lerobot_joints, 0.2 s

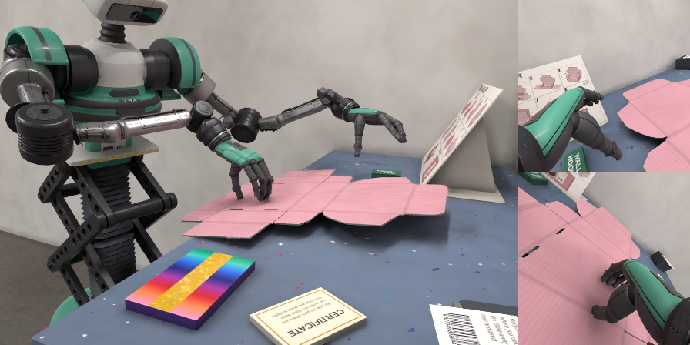R joints 78 21 -83 106 24 -77 72, 525 73 798, 16 4 -99, 95 25 17, 51, tips 14 14 124, 21 79 125, 4 79 125, -12 80 122, -27 82 109. L joints 37 42 1 85 63 -46 2, 683 389 893, 48 -37 -80, -88 -14 -46, 96, tips 15 12 123, 21 -106 124, 4 -106 126, -12 -107 122, -28 -104 102. Torso joints 168. Base. Camera 1135 -610 1089, -63 73 -25, 75 66 1
{"right_j1.pos": 78.2, "right_j2.pos": 21.0, "right_j3.pos": -83.4, "right_j4.pos": 106.1, "right_j5.pos": 23.5, "right_j6.pos": -77.0, "right_j7.pos": 71.8, "right_grip.pos": 53, "right_thumb_x.pos": 14.2, "right_thumb_y.pos": 13.5, "right_thumb_z.pos": 124.2, "right_index_x.pos": 20.7, "right_index_y.pos": 78.8, "right_index_z.pos": 124.9, "right_middle_x.pos": 3.9, "right_middle_y.pos": 79.4, "right_middle_z.pos": 124.8, "right_ring_x.pos": -12.4, "right_ring_y.pos": 80.3, "right_ring_z.pos": 121.7, "right_little_x.pos": -27.5, "right_little_y.pos": 81.6, "right_little_z.pos": 109.4, "left_j1.pos": 37.3, "left_j2.pos": 42.0, "left_j3.pos": 1.3, "left_j4.pos": 85.3, "left_j5.pos": 63.1, "left_j6.pos": -46.1, "left_j7.pos": 2.2, "left_grip.pos": 100, "left_thumb_x.pos": 15.1, "left_thumb_y.pos": 12.3, "left_thumb_z.pos": 123.0, "left_index_x.pos": 21.0, "left_index_y.pos": -106.0, "left_index_z.pos": 124.1, "left_middle_x.pos": 4.2, "left_middle_y.pos": -105.8, "left_middle_z.pos": 125.6, "left_ring_x.pos": -12.5, "left_ring_y.pos": -106.9, "left_ring_z.pos": 121.5, "left_little_x.pos": -28.1, "left_little_y.pos": -104.4, "left_little_z.pos": 102.2, "t1.pos": 168.0, "forward.pos": 0.0, "left.pos": 0.0, "turn_left.pos": 0.0}

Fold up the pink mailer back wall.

{"right_j1.pos": 76.7, "right_j2.pos": 22.5, "right_j3.pos": -87.0, "right_j4.pos": 108.6, "right_j5.pos": 13.4, "right_j6.pos": -75.1, "right_j7.pos": 77.0, "right_grip.pos": 52, "right_thumb_x.pos": 15.1, "right_thumb_y.pos": 14.7, "right_thumb_z.pos": 124.4, "right_index_x.pos": 20.8, "right_index_y.pos": 79.7, "right_index_z.pos": 125.9, "right_middle_x.pos": 4.1, "right_middle_y.pos": 80.2, "right_middle_z.pos": 125.4, "right_ring_x.pos": -12.5, "right_ring_y.pos": 80.1, "right_ring_z.pos": 121.7, "right_little_x.pos": -27.5, "right_little_y.pos": 81.6, "right_little_z.pos": 109.4, "left_j1.pos": 37.9, "left_j2.pos": 41.5, "left_j3.pos": 1.1, "left_j4.pos": 84.0, "left_j5.pos": 64.7, "left_j6.pos": -46.2, "left_j7.pos": 0.7, "left_grip.pos": 100, "left_thumb_x.pos": 15.1, "left_thumb_y.pos": 12.1, "left_thumb_z.pos": 123.1, "left_index_x.pos": 21.1, "left_index_y.pos": -105.7, "left_index_z.pos": 124.2, "left_middle_x.pos": 4.3, "left_middle_y.pos": -106.0, "left_middle_z.pos": 125.6, "left_ring_x.pos": -12.5, "left_ring_y.pos": -106.9, "left_ring_z.pos": 121.5, "left_little_x.pos": -28.1, "left_little_y.pos": -104.4, "left_little_z.pos": 102.2, "t1.pos": 167.8, "forward.pos": 0.1, "left.pos": 0.1, "turn_left.pos": 0.0}
